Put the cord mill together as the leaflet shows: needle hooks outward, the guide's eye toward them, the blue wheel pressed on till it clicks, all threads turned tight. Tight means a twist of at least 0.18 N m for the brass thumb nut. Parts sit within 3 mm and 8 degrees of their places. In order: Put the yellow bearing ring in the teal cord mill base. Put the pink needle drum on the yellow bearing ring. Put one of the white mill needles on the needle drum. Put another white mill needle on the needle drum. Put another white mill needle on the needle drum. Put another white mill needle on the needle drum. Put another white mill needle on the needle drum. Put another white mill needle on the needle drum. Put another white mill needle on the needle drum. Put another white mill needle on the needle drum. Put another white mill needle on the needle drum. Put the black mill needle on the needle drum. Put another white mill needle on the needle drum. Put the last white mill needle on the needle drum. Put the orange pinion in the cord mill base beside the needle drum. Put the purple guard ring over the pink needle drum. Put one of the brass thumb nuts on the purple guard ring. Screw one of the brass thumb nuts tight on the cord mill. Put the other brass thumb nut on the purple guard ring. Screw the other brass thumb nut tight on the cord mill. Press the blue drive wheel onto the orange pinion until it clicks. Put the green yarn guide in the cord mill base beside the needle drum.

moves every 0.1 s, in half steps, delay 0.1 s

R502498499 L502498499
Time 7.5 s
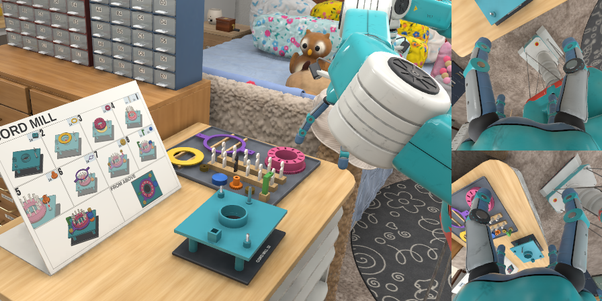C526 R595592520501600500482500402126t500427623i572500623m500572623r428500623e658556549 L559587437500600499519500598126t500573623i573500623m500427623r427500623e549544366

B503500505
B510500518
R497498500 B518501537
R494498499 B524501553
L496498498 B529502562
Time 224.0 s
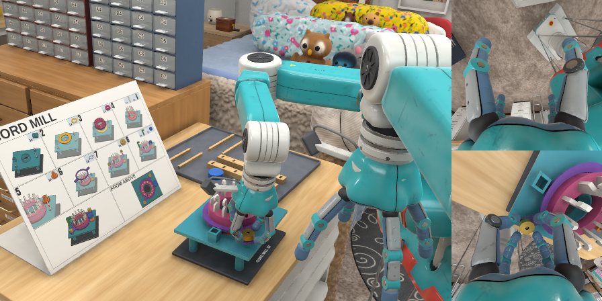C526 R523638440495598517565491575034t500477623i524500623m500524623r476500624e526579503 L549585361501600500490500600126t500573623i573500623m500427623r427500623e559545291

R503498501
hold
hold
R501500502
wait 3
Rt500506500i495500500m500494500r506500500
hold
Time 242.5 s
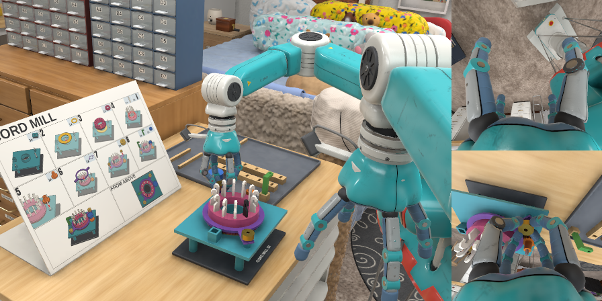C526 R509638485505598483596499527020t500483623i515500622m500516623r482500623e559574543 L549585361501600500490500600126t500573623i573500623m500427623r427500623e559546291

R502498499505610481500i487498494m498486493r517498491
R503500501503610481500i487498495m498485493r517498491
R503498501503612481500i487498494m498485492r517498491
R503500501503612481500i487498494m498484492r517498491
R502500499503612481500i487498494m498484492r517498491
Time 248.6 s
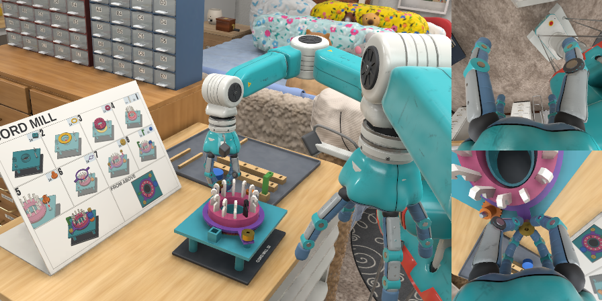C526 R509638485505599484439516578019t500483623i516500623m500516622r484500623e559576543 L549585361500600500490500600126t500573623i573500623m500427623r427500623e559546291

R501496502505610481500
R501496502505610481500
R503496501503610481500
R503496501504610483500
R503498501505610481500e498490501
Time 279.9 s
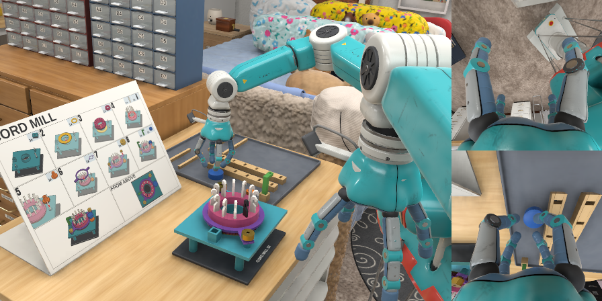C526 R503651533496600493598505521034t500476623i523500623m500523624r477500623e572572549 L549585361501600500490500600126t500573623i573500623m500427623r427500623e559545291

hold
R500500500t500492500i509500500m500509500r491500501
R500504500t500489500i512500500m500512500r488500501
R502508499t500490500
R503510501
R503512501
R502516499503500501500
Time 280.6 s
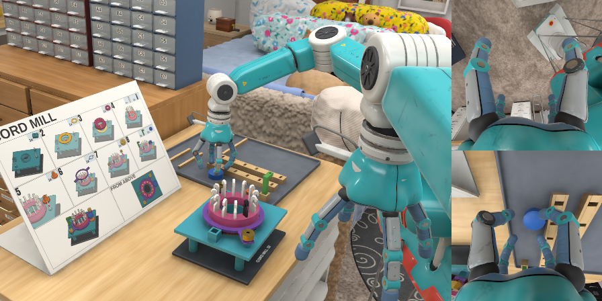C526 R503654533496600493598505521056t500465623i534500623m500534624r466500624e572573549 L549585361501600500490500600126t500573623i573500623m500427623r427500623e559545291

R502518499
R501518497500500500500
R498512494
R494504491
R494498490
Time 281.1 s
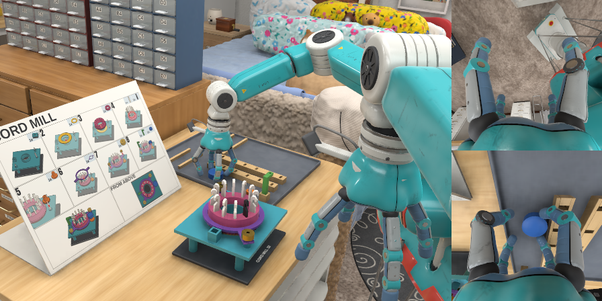C526 R503658532496600494598505521057t500465623i535500623m500535624r465500624e570575549 L549585361501600500490500600126t500573623i573500623m500427623r427500623e559545291

R494496490
R497496493
hold
R499498498
Rr498500500
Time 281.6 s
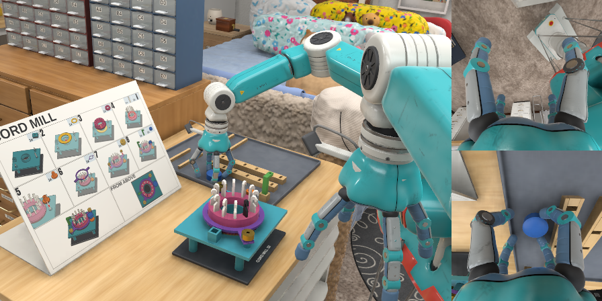C526 R502658530496600494598505521057t500465623i535500623m500535624r467500623e569576549 L549585361500600500490500600126t500573623i573500623m500427623r427500623e559545291

hold
Rr497500500
hold
Rr496500500
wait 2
R507498506
R511500511
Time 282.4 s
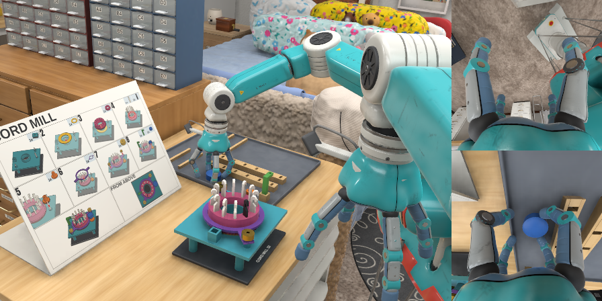C526 R502658531496600493598505521057t500465623i535500623m500535624r463500623e570576549 L549585361501600500490500600126t500573623i573500623m500427623r427500623e559545291

R512502514r499500501
R510502513r501500501
Rr502500500
hold
hold
Rt500505500i495500500m500495500r505500500
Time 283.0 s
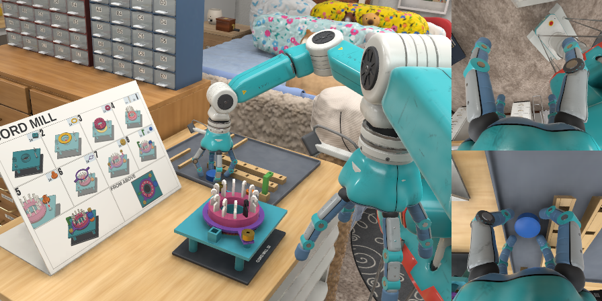C526 R504659533496600494598505521056t500465623i535500623m500534623r464500623e571575549 L549585361501600500490500600126t500573623i573500623m500427623r427500623e559545291

hold
Rt500505500i495500500m500495500r505500500
Rt500505500i495500500m500495500r505500500
Rt500505500i495500500m500495500r505500500
Rt500505500i495500500m500495500r505500500
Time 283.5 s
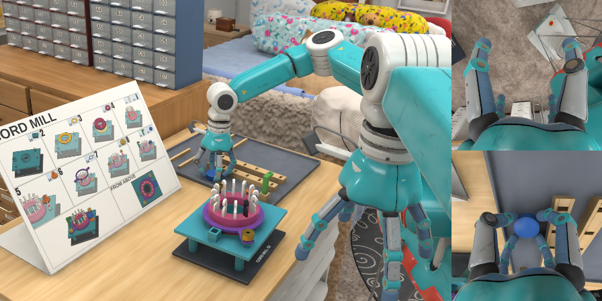C526 R504659533496600494598505521042t500472623i528500623m500528623r471500623e571575549 L549585361501600500490500600126t500573623i573500623m500427623r427500623e559545291

Rt500505500i495500500m500494500r505500500
Rt500500499i499500500m500499500r505500500
Rt500501499i499500499m500498499r501500499
Rt500507498i491500497m500490496r508500497
Rt500512496i483500494m500483493r514500494
Ri484500494
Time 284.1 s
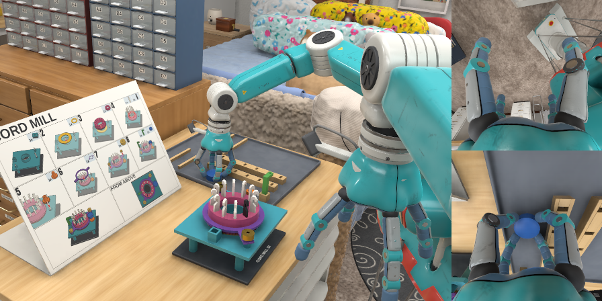C526 R504659533496600494598505521037t500475623i526500623m500525623r475500623e571575549 L549585361501600500490500600126t500573623i573500623m500427623r427500623e559545291

hold
hold
R502488499
R503474497
R512458476
R524446443500498500500
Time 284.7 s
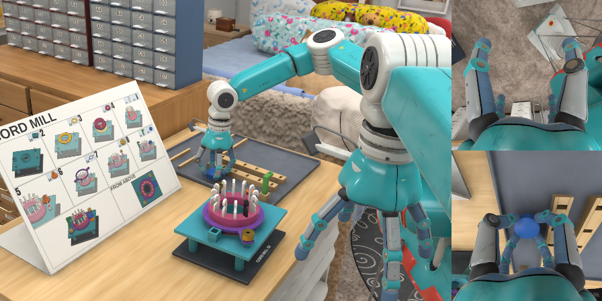C526 R504656532496600494598505521037t500475623i525500623m500525623r475500623e572573550 L549585361501600500490500600126t500573623i573500623m500427623r427500623e559545291

R533440416500496500500
R538442403498496501500
R540442396498496501500
R542442395499494498500t500512495i484500493m500483493r515500494e493480494
R542442395499494498500t500511496i486500495m500485495r513500496
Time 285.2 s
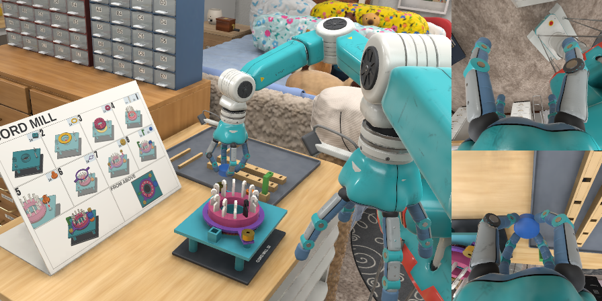C526 R514640508495600493597506525037t500475623i525500623m500525623r475500623e574565549 L549585361501600500490501600126t500573623i573500623m500427623r427500623e559546291

R542442395497494499500t500512495i484500493m500484493r515500494
R540450402t500513494i482500492m500482492r517500493
R536462412500496500500t500512495i484500493m500483493r515500494
R526480436500496500500t500510496i486499495m500486495r513499495
R513504467
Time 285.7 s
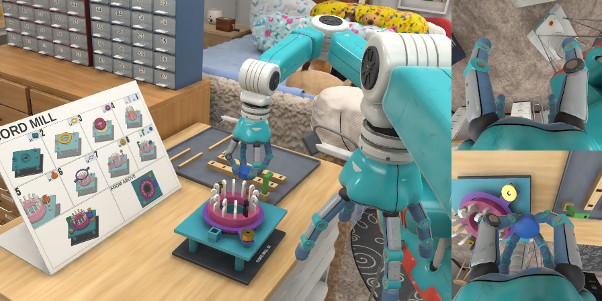C526 R525628482496600493595506530036t500475623i525500623m500525623r475500623e566566546 L549585361501600500490500600126t500573623i573500623m500427623r427500623e559546291

R504514490
R502510499r513499495
hold
hold
hold
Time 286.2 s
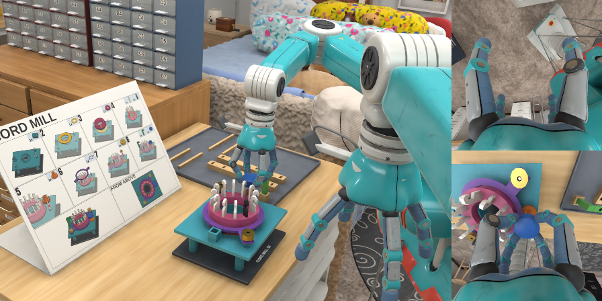C526 R525630480496600493595506530037t500475623i525500623m500525623r475500623e565568546 L549585361501600500490500600126t500573623i573500623m500427623r427500623e559546291

R502498499
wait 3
R500504500501500502500
R500510500501500504500
R503514501
R503512501
R500506500
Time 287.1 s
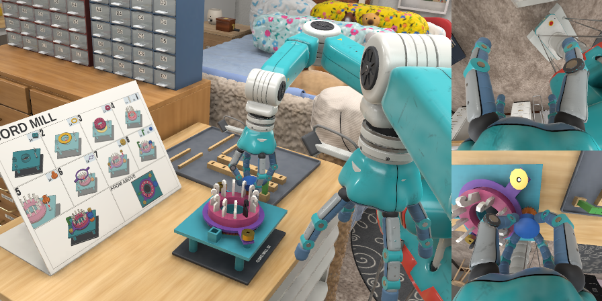C526 R525633480494600493595507530037t500475623i525500623m500525623r475500623e564569546 L549585361501600500490500600126t500573623i573500623m500427623r427500623e559546291

hold
hold
hold
R502504499t500515494i479499491m501479491r519499492
R502510499t500517493i477499489m501477489r521499490
R503512501i477499489m501477489r522499490
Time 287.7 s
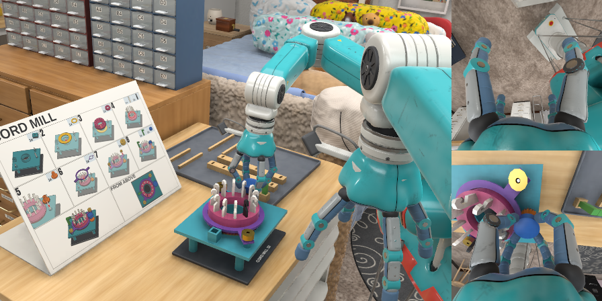C526 R525635480495600493595507530036t500475623i525500623m500525623r475500623e564570546 L549585361500600500490500600126t500573623i573500623m500427623r427500623e559546291

R503514501t500518492i476499488m501476488r523499489
R503518501t500520490i473499486m501474487r525499487
R501520502t500522489i471499484m501471485r528499485
R503520501t500523488i469500483m500469483r530500483
R503518501r529500484
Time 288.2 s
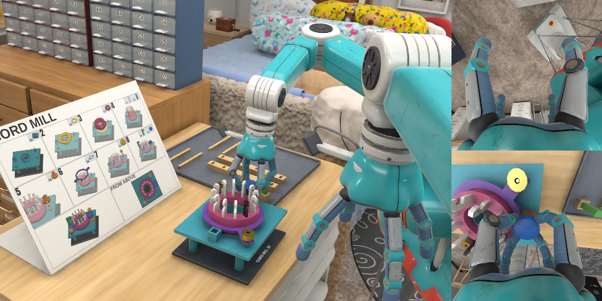C526 R525636480494600493595508530035t500476623i524500622m500524622r476500622e564570546 L550585361500600500490500600126t500573623i573500623m500427623r427500623e559546291

hold
hold
R503510501
R503502501
R503496501
R503490501
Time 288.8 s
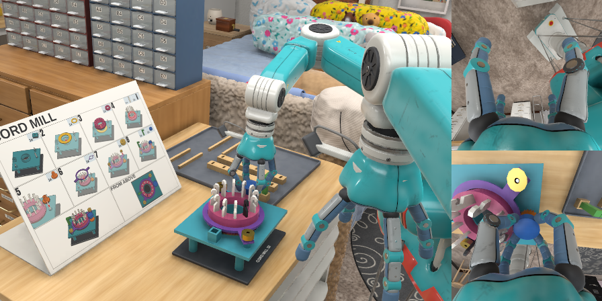C526 R525635480494600494595507530035t500476623i524500622m500524622r476500622e564570545 L549585361501600500490500600126t500573623i573500623m500427623r427500623e559546291

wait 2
R503492501
hold
Rt500517492i476500488m500476488r523500489
Rt500506498i491500497m500491497r508500497
Rt500499500i501500500m500501500r499500500
Rt500498500i502500500m500502500r498500500
hold
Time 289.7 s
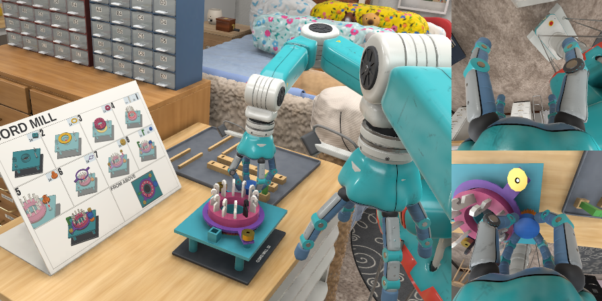C526 R525635480495600493595507530039t500474623i526500623m500525623r474500623e564570546 L549585361501600500490500600126t500573623i573500623m500427623r427500623e559546291

hold
R500494500
R501478502
R504458505
R515448526502502499500
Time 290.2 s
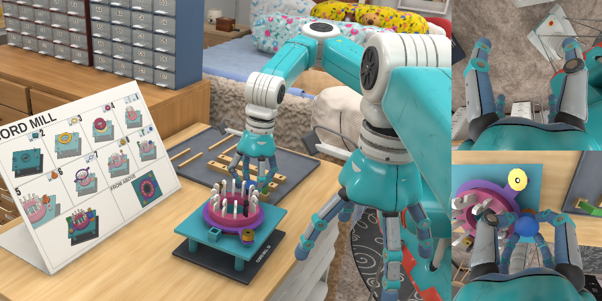C526 R525632480495600493595507530040t500473623i527500623m500526623r473500622e565568546 L549585361501600500490500600126t500573623i573500623m500427623r427500623e559546291

R524452555503506497500t500499500i501500500m500501500r499500500
R537486586505508496500m500502500
R547526606506508493500
R547548606506508493500i501500500r499500500
R539550590507508495500
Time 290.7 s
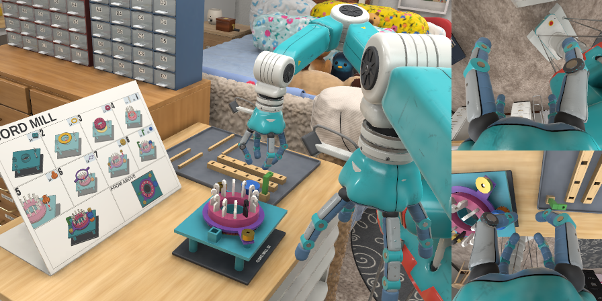C526 R534629501498600498597502524043t500472623i528500623m500528623r473500622e588555550 L550585361501600500490500600126t500573623i573500623m500427623r427500623e559546291

R525544557
R512534523
R503518507
R501504502
hold
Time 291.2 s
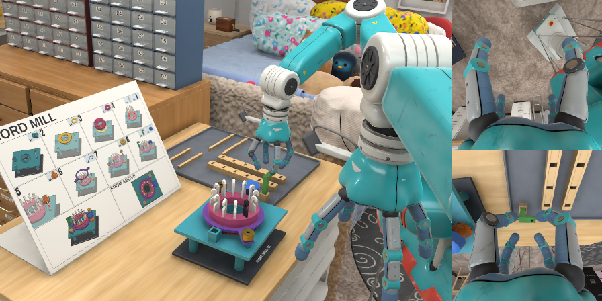C526 R538639511500600500598500522043t500472623i528500623m500528623r472500622e591554550 L549585361501600500490500600126t500573623i573500623m500427623r427500623e559546291

R502498499
hold
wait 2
R500512500499502496500t500501500i498500500m500498500r501500500
R500526500499502492500t500504499i494500499m500495499r505500499
R501528502t500501500i498500500m500499500r501500500
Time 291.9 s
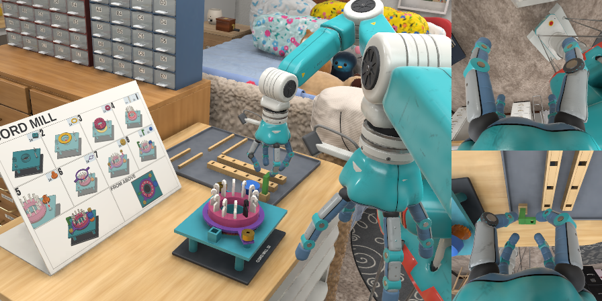C526 R538642511503600499598497521041t500473623i527500623m500527623r473500622e589556550 L549585361500600500490500600126t500573623i573500623m500427623r427500623e559546291

R501522502t500504499i494500498m500494498r506500499
R502512499t500499501i502500501m500501501r499500501
R502502499i502500501
hold
hold
hold
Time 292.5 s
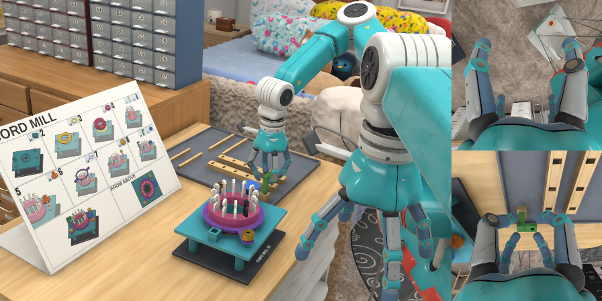C526 R538645511503600499598497521039t500473623i527500623m500526623r474500623e588558551 L549585361500600500490500600126t500573623i573500623m500427623r427500623e559546291

hold
R498498501
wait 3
Rt500505500i495500500m500495500r505500500
hold
Rt500506500i494500500m500495500
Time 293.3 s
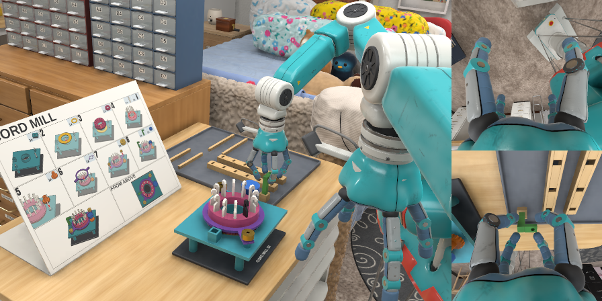C526 R538645511503600499598497521034t500477623i524500623m500524623r476500623e587558551 L549585361500600500490500600126t500573623i573500623m500427623r427500623e559546291

Rt500506500i494500500m500494500r505500500
Rt500505500i494500500m500495500r505500500
Rt500505500i494500500m500494500r505500500
Rt500505500i494500500m500494500r505500500
Rt500505500i494500500m500494500r505500500
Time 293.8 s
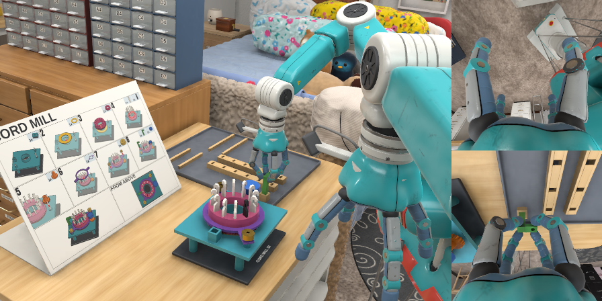C526 R538645511503600499598497521019t500484624i516500624m500517624r483500623e587558551 L549585361500600500490500600126t500573623i573500623m500427623r427500623e559546291

Rt500501499i498500499m500498499r501500499
Rt500505497i492500495m500492495r507500496
Rt500509495i486500492m500486492r513500493
Rt500512493i483500490m500483490r517500491
Rt500511494r515500492
Ri485500492m500484492
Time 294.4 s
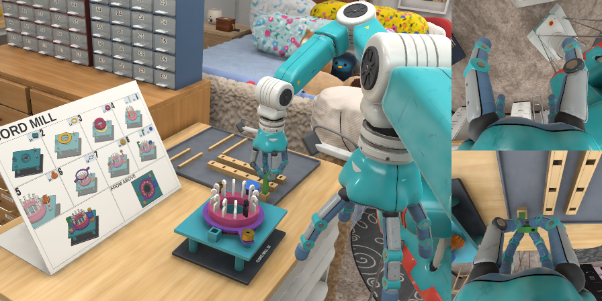C526 R538645511503600499598497521015t500486622i514500622m500515622r485500622e587558551 L549585361501600500490500600126t500573623i573500623m500427623r427500623e559546291

R501488502r514500493
R503472501
R502448499
R502422499
R499408498
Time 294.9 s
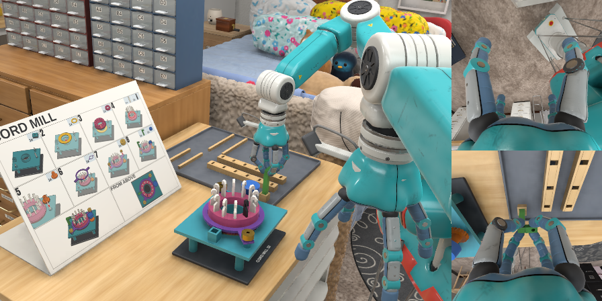C526 R538637511503600500598497521015t500487622i514500622m500514623r485500622e592553550 L549585361501600500490500600126t500573623i573500623m500427623r427500623e559546291

R500404496498500501500
R493406483
R483410464
R469428435500498500500
R456456408500496500500e387548498
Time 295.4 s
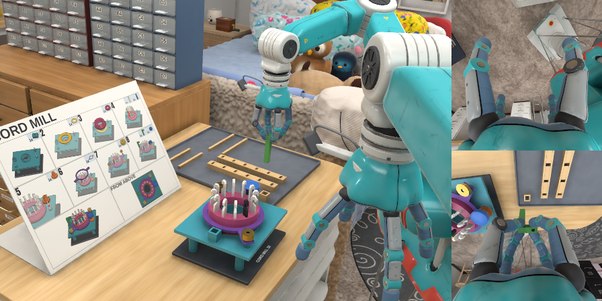C526 R535613505502600499598498521015t500487622i514500622m500514623r485500622e589553549 L550585361500600500490500600126t500573623i573500623m500427623r427500623e559546291

R448476392500496500500e358552480
R445484384501494502500e352546459
R445490384e359540440
R447490384501496502500e371530425
R447492385501494502500e386522415
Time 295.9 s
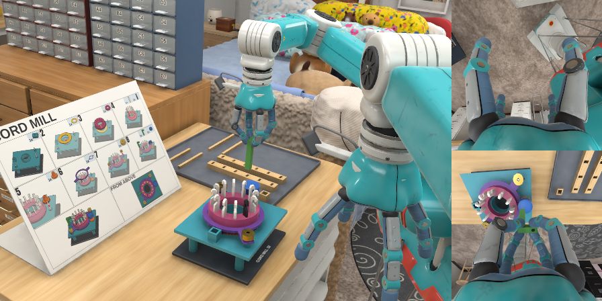C526 R521607476502600500597498525015t500487622i514500622m500514623r485500622e551564536 L549585361500600500490501600126t500573623i573500623m500427623r427500623e559545291

R448496387e402512408
R453510400501496502500e423516417
R464532422499496503500
R476550447
R489558472
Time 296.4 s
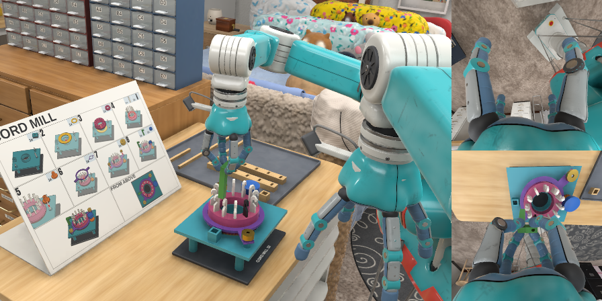C526 R509612449501600500596499529015t500487622i514500622m500514623r485500622e532570516 L549585361500600500490500600126t500573623i573500623m500427623r427500623e559545291

R496550489
R499538498500498500500
R503522501
R503508501
hold
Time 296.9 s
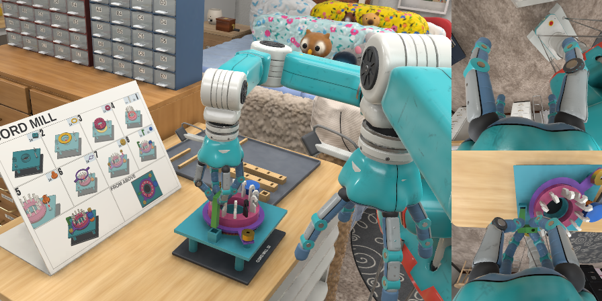C526 R508623447501600500595499530015t500487622i514500622m500514623r485500622e532575515 L549585361501600500490500600126t500573623i573500623m500427623r427500623e559545291

hold
hold
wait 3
R500504500
R500512500
R500516500
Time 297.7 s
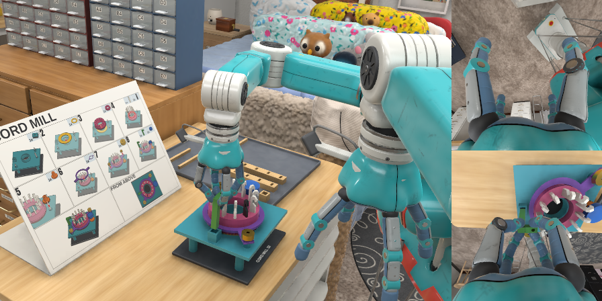C526 R508624447501600500595499530015t500487622i514500622m500514623r485500622e532576515 L549585361501600500490500600126t500573623i573500623m500427623r427500623e559545291

R500518500
R502520499
R503518501
R503510501
hold
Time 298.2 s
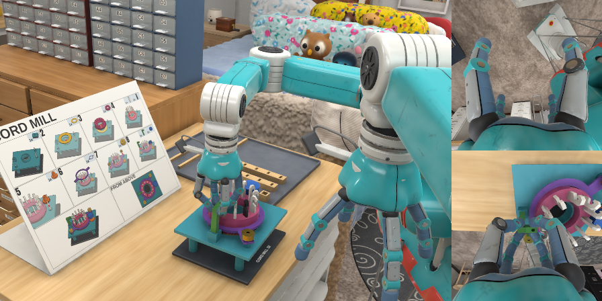C526 R508629447501600500595499530015t500487622i514500622m500514623r485500622e532578515 L549585361501600500490500600126t500573623i573500623m500427623r427500623e559545291

R500498500
hold
Rt500507497i489500495m500488494r511500495
Rt500502499i496500498m500496498r504500498
Rt500499500i501500500m500501500r499500500
Rt500498500i502500500m500502500r498500500
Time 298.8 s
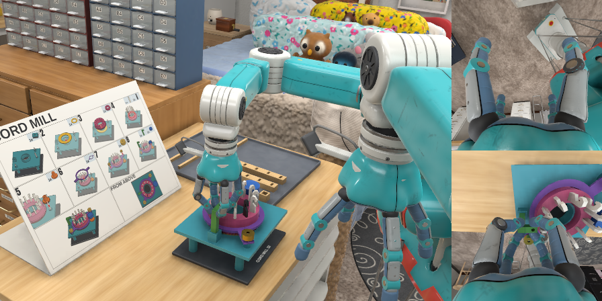C526 R507630447501600500595499530018t500485623i516500623m500516623r484500622e532578515 L549585361501600500490500600126t500573623i573500623m500427623r427500623e559545291

Rt500497500i503500500m500503500r497500500
Rt500497500i503500500m500503500r497500500
Rm500503500r497500500
hold
Rt500498500i502500500m500502500r499500500
Rt500498500i502500500
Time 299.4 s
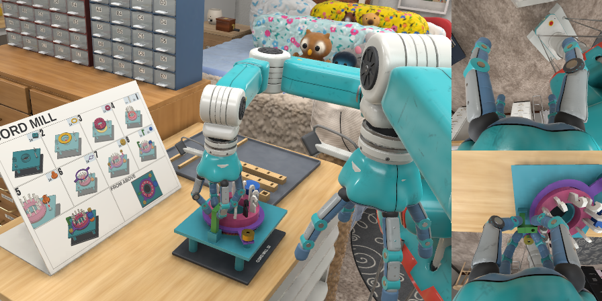C526 R507630447501600500596499530025t500482623i519500623m500519623r480500622e532578515 L549585361501600500490500600126t500573623i573500623m500427623r427500623e559545291

R502494499t500498500
R502480499m500501500r499500500
R502466499i501500500
R503464501t500499500
R503468501
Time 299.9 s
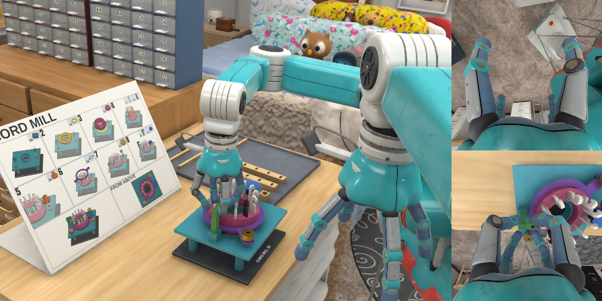C526 R507625447501600500595499530028t500479623i521500623m500521623r479500622e532576515 L549585361501600500490500600126t500573623i573500623m500427623r427500623e559545291

R502480499
R502490499
hold
hold
R507482501t500495500i505500500m500505500r495500500
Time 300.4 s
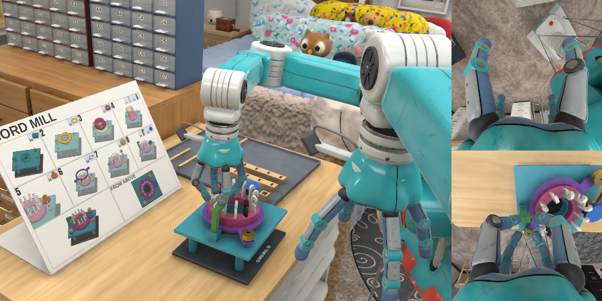C526 R507622447501600500596499530029t500479623i521500623m500521623r479500622e532575515 L549585361501600500490500600126t500573623i573500623m500427623r427500623e559545291

R512466504t500487500i514500500m500514500r486500500
R517452506t500479500i521500500m500521500r479500500
R522444506t500475500i527500500m500527500r473500501
R524440505t500476500i526500500m500526500r474500500
R521442504m500518500r482500500
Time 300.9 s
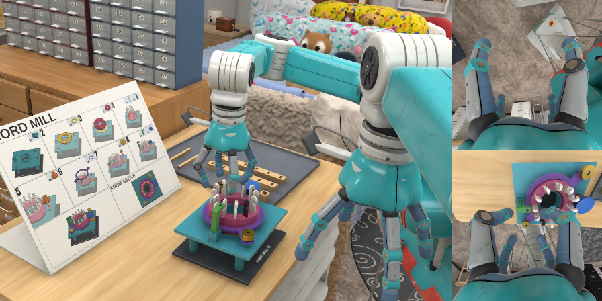C526 R511611448501600500595499530074t500456623i543500624m500543623r457500623e533568516 L549585361501600500490500600126t500573623i573500623m500427623r427500623e559545291

R517452506
R515464505
R510478503
hold
hold
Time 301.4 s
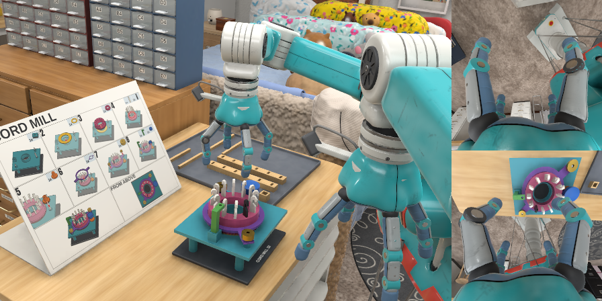C526 R515602449501600500595499530099t500444623i557500623m500556623r444500623e534564517 L549585361501600500490500600126t500573623i573500623m500427623r427500623e559545291

hold
hold
hold
hold
R502498499
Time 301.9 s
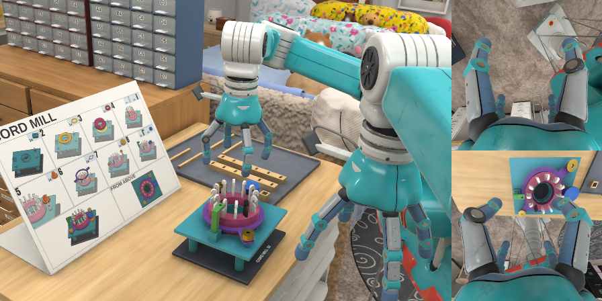C526 R515602449501600500595499530099t500444623i557500623m500556623r444500623e534564517 L549585361501600500490500600126t500573623i573500623m500427623r427500623e559545291

hold
hold
hold
hold
hold
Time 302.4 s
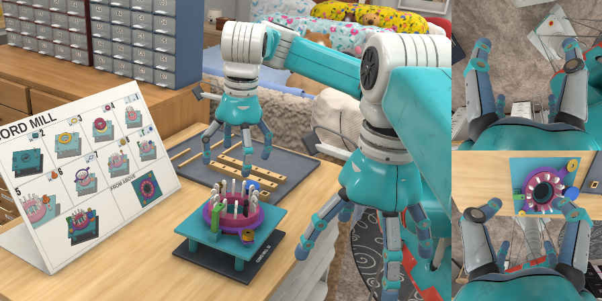C526 R515602449501600500595499530099t500444623i557500623m500556623r444500623e534565517 L549585361501600500490500600126t500573623i573500623m500427623r427500623e559545291

done
